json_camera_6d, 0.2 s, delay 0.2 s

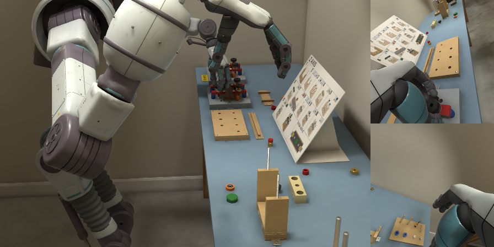R 132 -122 1064, 5 90 43, 97 7 -24, 119, tips 21 -14 152, 30 130 154, 6 130 155. L 148 -175 2266, 2 91 42, -52 -35 78, 37, tips 21 -29 153, 34 -86 155, 9 -87 155. Base. Camera 1696, -3 -91 -42
{"right": {"position": [0.132, -0.122, 1.064], "rotation": [0.244, -0.426, 0.871, 0.969, 0.065, -0.239], "gripper": 0.119, "thumb": [0.021, -0.014, 0.152], "index": [0.030, 0.130, 0.154], "middle": [0.006, 0.130, 0.155]}, "left": {"position": [0.148, -0.175, 2.266], "rotation": [-0.854, 0.237, -0.464, -0.520, -0.349, 0.779], "gripper": 0.037, "thumb": [0.021, -0.029, 0.153], "index": [0.034, -0.086, 0.155], "middle": [0.009, -0.087, 0.155]}, "base": [0.000, 0.000, 0.000]}

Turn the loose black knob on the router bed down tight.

{"right": {"position": [0.132, -0.121, 1.063], "rotation": [0.244, -0.426, 0.871, 0.969, 0.065, -0.239], "gripper": 0.119, "thumb": [0.021, -0.014, 0.152], "index": [0.030, 0.130, 0.154], "middle": [0.006, 0.130, 0.155]}, "left": {"position": [0.148, -0.175, 2.266], "rotation": [-0.828, 0.253, -0.500, -0.560, -0.337, 0.757], "gripper": 0.037, "thumb": [0.021, -0.029, 0.153], "index": [0.034, -0.087, 0.155], "middle": [0.009, -0.087, 0.155]}, "base": [0.000, 0.000, 0.000]}
